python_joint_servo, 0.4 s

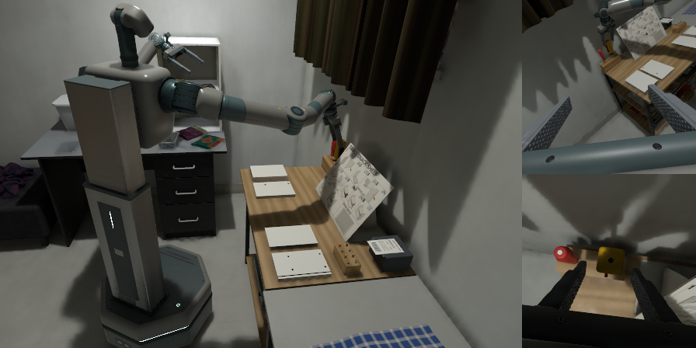R joints 62 57 -48 57 -129 82 -129, 689 -739 220, 20 -31 -93, -85 -53 0, 75. L joints 63 31 -25 94 102 -86 136, 654 99 516, 9 -88 -46, -98 1 -21, 128. Torso joints 754. Base. Camera -941 -938 909, 81 31 -50, 38 -92 4
right.servo_j([1.083, 0.996, -0.839, 0.991, -2.255, 1.437, -2.249])
right.gripper.move(0.075)
left.servo_j([1.108, 0.541, -0.437, 1.648, 1.783, -1.507, 2.378])
left.gripper.move(0.128)
torso.move(0.754)
base.move(0.000, 0.000, 0.000)

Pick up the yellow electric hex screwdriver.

right.servo_j([1.075, 0.907, -0.859, 0.752, -2.266, 1.275, -2.347])
